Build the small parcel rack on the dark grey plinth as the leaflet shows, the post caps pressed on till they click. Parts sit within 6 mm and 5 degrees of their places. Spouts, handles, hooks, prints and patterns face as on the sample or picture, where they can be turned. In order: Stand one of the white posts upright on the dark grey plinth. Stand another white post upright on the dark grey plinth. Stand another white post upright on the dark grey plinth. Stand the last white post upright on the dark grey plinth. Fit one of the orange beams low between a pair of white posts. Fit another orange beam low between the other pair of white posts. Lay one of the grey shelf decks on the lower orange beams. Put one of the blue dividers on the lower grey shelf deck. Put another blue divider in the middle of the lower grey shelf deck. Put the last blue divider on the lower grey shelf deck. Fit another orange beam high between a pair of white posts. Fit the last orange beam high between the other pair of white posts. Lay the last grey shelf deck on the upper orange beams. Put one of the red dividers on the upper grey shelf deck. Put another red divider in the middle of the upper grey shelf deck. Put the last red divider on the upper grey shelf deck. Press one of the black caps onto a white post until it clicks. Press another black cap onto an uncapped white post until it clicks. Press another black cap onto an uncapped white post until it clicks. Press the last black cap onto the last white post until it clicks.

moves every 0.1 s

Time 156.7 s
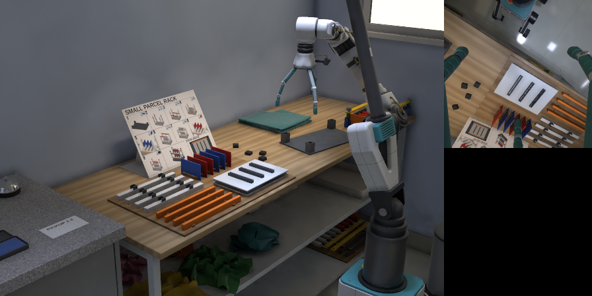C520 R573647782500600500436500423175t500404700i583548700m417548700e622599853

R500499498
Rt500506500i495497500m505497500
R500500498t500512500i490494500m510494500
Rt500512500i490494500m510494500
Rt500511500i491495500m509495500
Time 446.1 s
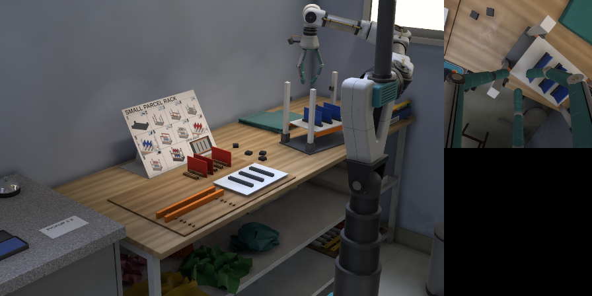C520 R589646873497600501570501572033t500477699i520511699m480512700e671594831

R460481446500484500500
R458488444500484500500
R458495443500483500500
R457499443499483500500e474488502
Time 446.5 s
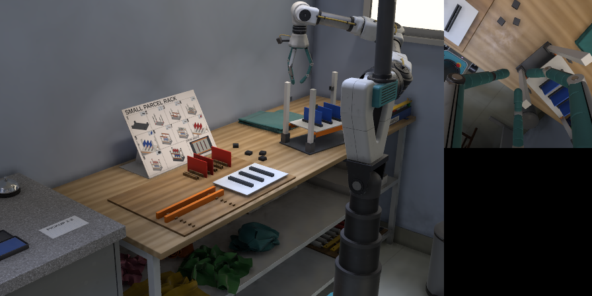C520 R573642853497600501553500585033t500477699i520511699m480512700e663589832

R458503443499483500500
R458506444499484500500
R458509444500484500500
R458512445500484500500e464493501
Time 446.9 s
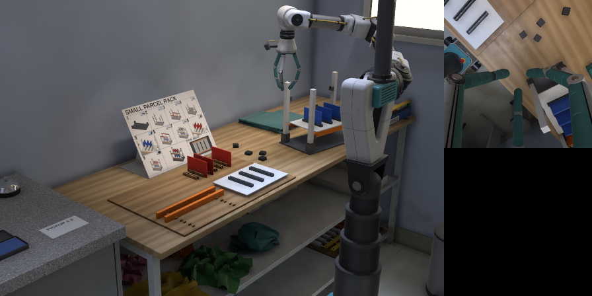C520 R559644835498600500535500594033t500477699i520511699m480512700e652585832

R458514445500484500500e462494500
R459515444499484500500e460495499
R460517445499484500500e459498498
R460518446499484500500e456499496
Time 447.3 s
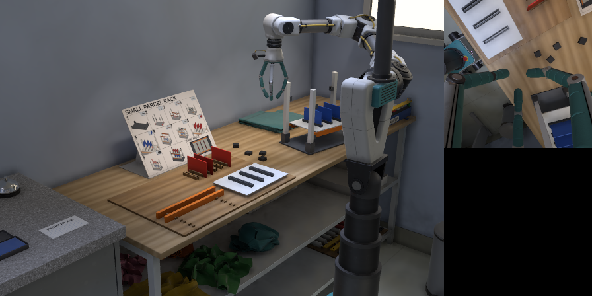C520 R547649819499600500520500598033t500477699i520511699m480512700e638583832

R460520446500484500500e454500494
R460521446500484500500e452501492
R460523446500484500500
R460523447500484501500
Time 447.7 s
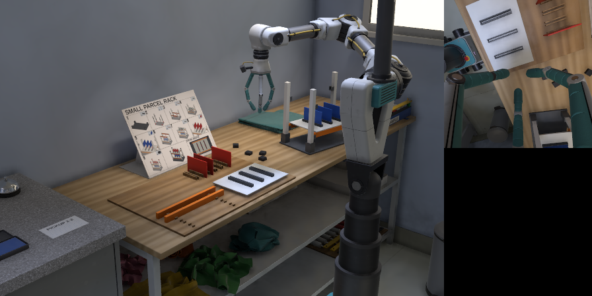C520 R531658799499600500498500600033t500477699i520511699m480512700e621582829

R460525447500484501500
R460525448500485501500
R461526448500485500500e449510480
R461527448500485500500
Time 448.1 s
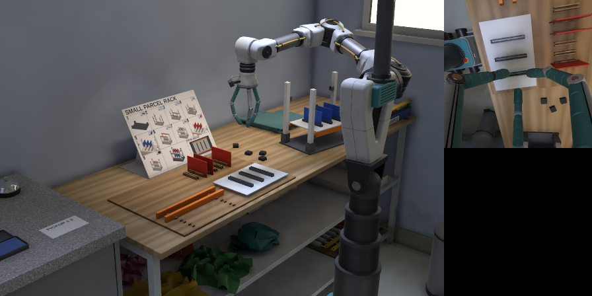C520 R519665784499600500483500598033t500477699i520511699m480512700e602586823

R462527448500485500500
R462529448500485501500
R462529449500485501500
R462530449500485501500e454520467
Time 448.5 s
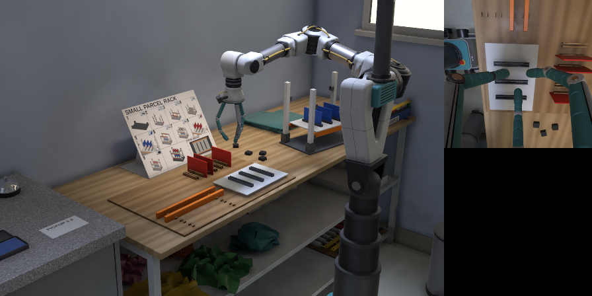C520 R505676765500600500463500593033t500477699i520511699m480512700e585591813

R462531449500485500500e455521463
R463531450500485500500e456522460
R463532450500485501500
R463532451500485501500
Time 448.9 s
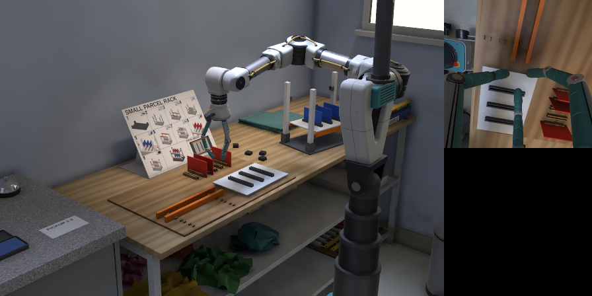C520 R492687748500600500448501585033t500477699i520511699m480512700e569598800

R464534451500486501500
R464535451500486501500e466528449
R464536452501486501500e469530445
R465537453501486501500e472530441
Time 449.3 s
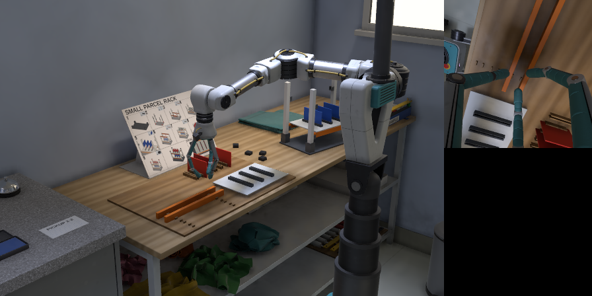C520 R479700732501600500434501575033t500477699i520511699m480512700e557608783

R469538457500487501500e476531442
R473537463500489501500e483531447
R482532475e490527462
R491525486e495520477
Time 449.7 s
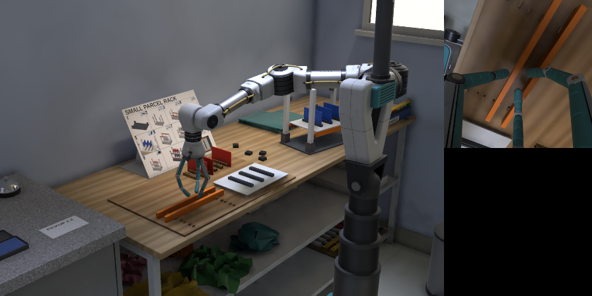C520 R471712721501600500426501567033t500477699i520511699m480512700e550618764

R497515496
hold
hold
hold
hold
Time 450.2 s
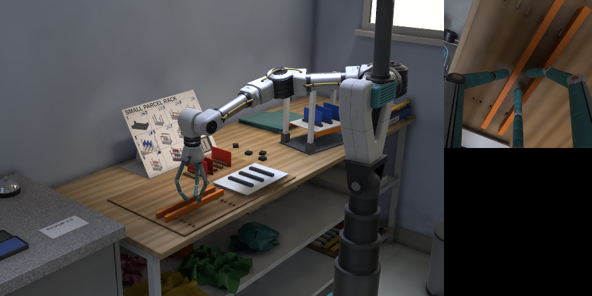C520 R470715720500600500426500567033t500477699i520511699m480512700e550621762

hold
hold
R502499501
hold
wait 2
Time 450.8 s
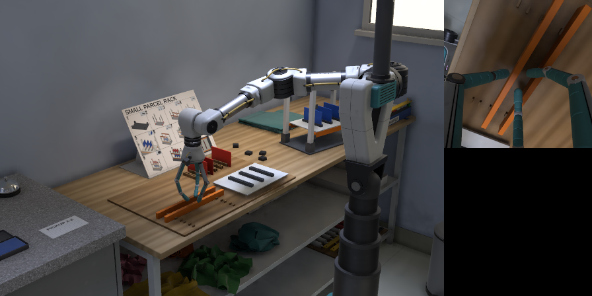C520 R470715721500600500426500567033t500477699i520511699m480512700e550620763

hold
R502500499500499500500
R503502499
R503504499
R502505500501499500500
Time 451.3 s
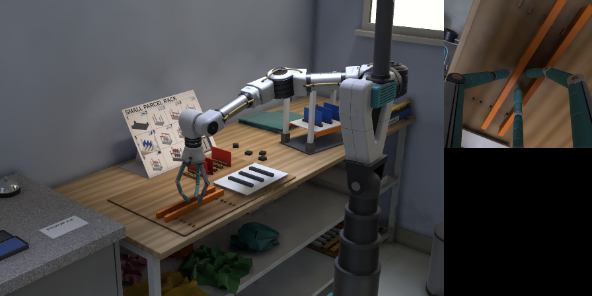C520 R471716721500600500425500567033t500477699i520511699m480512700e550621763

R502506500
R501506500
R501506499
R501506500
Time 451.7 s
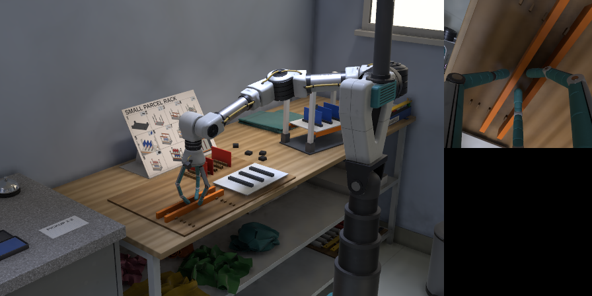C520 R471718721500600500425500566033t500477699i520511699m480512700e550622762

R501506499
R501505500
R501503499
hold
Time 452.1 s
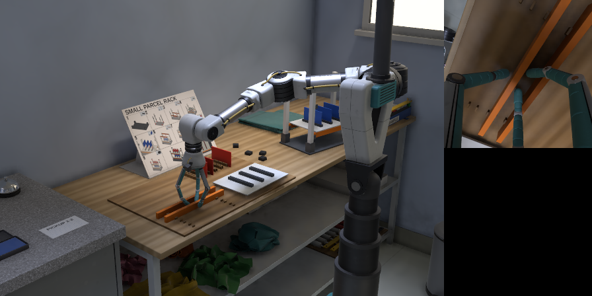C520 R471720721500600501425500566033t500477699i520511699m480512700e550624762

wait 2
Rt500503500i498499500m503498500
Rt500508500i493496500m507495500
Rt500501500i499499500m502499500
Rt500508498i490494497m510494497
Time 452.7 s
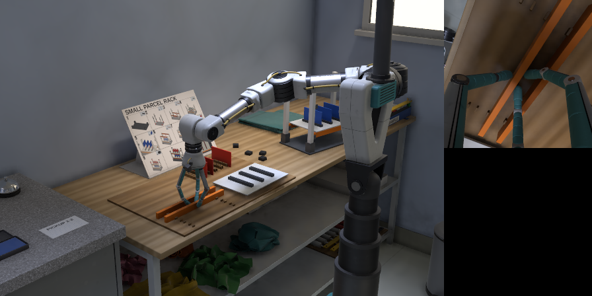C520 R471720721500600501425500566022t500482699i516509699m485509700e550624762

Rt500502500i498499500m502499500
R501499500t500503501i497499501m503498501
Rt500497501i499499502m497501501
Rt500507497i492495497m509494496
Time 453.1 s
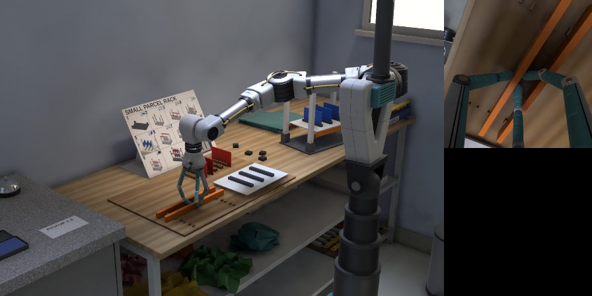C520 R471720721500600501425500566017t500483700i512507700m488507700e550624762

Rt500520493i478487490m523486490
Rt500529489i469482483m533481483
Rt500528488i476482486m525482486
Rt500525490i479482488m521482488
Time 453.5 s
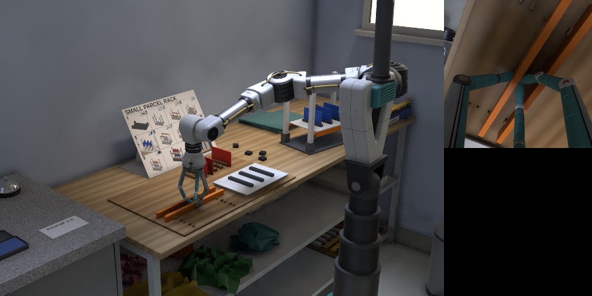C520 R471720721500600501425500566005t500487698i504506697m496506697e550624762

Rt500523491i481483489m519482489
Rt500522492i482483490m518482490
Ri483483490m517482490
Rt500522492i484483491m516482491
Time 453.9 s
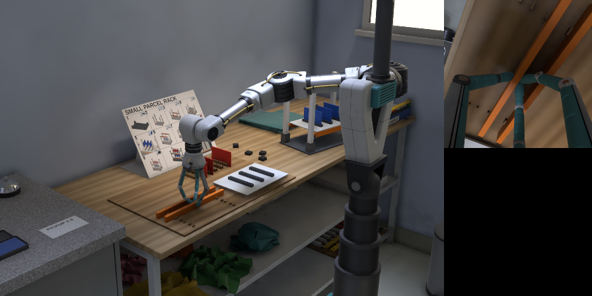C520 R471720721500600501425500566005t500486698i505505697m496505697e550624762

Rt500521492i485483491m515483491
R501495499i486484492m514483492
R501488499t500520493i487484492m513483492
R503476503i488484492m512483492
R508463509
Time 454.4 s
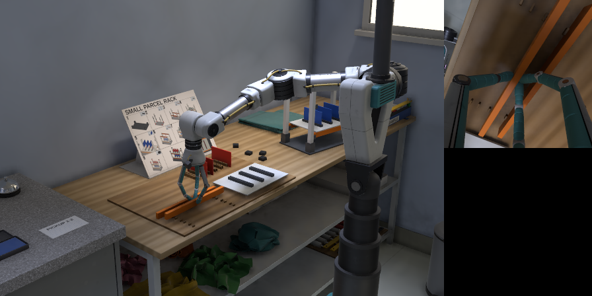C520 R471716721500600501425500566005t500485699i505505697m496505697e550622763

R515455519t500520493i483489492m517488491e508468533
R523452530t500519493i484489492
R531454540499501500500
R535458546m516487492
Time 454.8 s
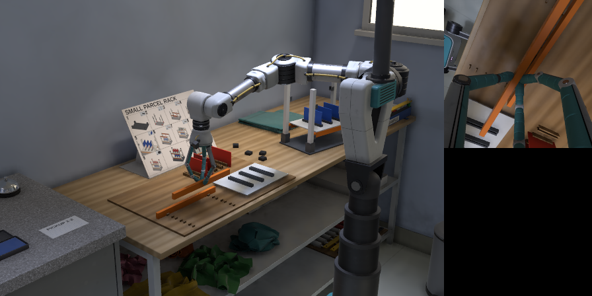C520 R479701731499600500425499566006t500486699i505505697m496505697e554611777

R537461549e531471557
R538464549
R538466549
R538468550
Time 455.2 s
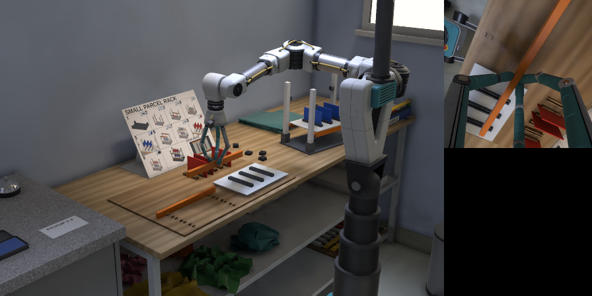C520 R491689748499600500425499567006t500486699i505505697m496505697e566602797

R538469551
R539470551500501499500e544480541
R539471551
R539472551
